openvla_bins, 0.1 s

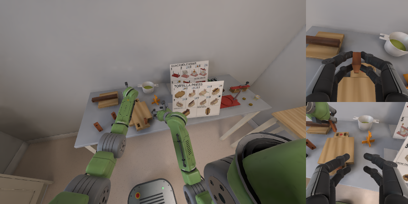R 38 65 717, -30 -11 95, 92 -28 26, 32, tips 18 -24 146, 18 24 146, -18 24 146, -18 -24 147. L -210 -70 878, -29 -8 95, 93 -28 26, 11, tips 18 13 146, 18 -14 146, -18 -15 146, -18 13 146. Base. Camera 751, 0 -68 -74

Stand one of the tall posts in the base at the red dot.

128 128 128 128 128 128 65 128 128 128 128 128 128 128 128 128 128 128 128 128 131 131 129 127 127 1 128 128 128 128 128 128 128 128 128 128 128 128 128 128 128
